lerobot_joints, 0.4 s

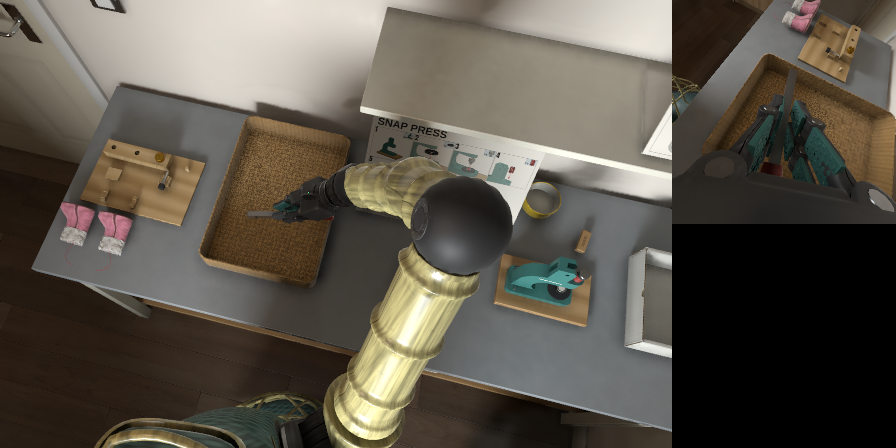R joints 159 22 -12 129 50 -36 47, 590 -250 216, 23 64 -74, 94 -34 -1, 12. Torso joints 630. Base. Camera 113 -214 1370, 34 -11 -94, -29 -96 1
{"j1.pos": 158.8, "j2.pos": 22.2, "j3.pos": -11.7, "j4.pos": 128.9, "j5.pos": 50.2, "j6.pos": -35.9, "j7.pos": 46.6, "grip.pos": 11, "t1.pos": 629.9, "forward.pos": 0.0, "left.pos": 0.0, "turn_left.pos": 0.0}

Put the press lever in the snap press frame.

{"j1.pos": 159.0, "j2.pos": 22.2, "j3.pos": -11.9, "j4.pos": 128.9, "j5.pos": 50.1, "j6.pos": -36.0, "j7.pos": 46.6, "grip.pos": 0, "t1.pos": 629.9, "forward.pos": 0.0, "left.pos": 0.0, "turn_left.pos": -10.3}
